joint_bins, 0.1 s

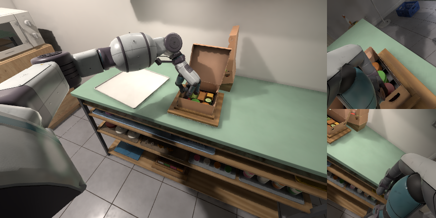R joints 148 81 -96 141 -96 70 -138, 520 -251 292, 1 0 -100, 93 38 1, 22, tips 21 36 153, 30 80 154, 6 79 154. L joints 91 65 -59 92 110 -73 -61, 710 370 76, 0 -1 -100, -18 98 -1, 0, tips 30 -55 100, 26 -56 152, 8 -54 93. Torso joints 366. Base. Head 44 44. Camera 214 56 540, 52 50 -69, 69 -72 0

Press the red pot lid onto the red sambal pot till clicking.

128 128 128 128 128 128 128 48 128 128 128 128 128 128 128 128 128 128 128 128 128 128 128 128 0 128 128 128 128 128 128 128 128 128 128 128 128 128 128 128
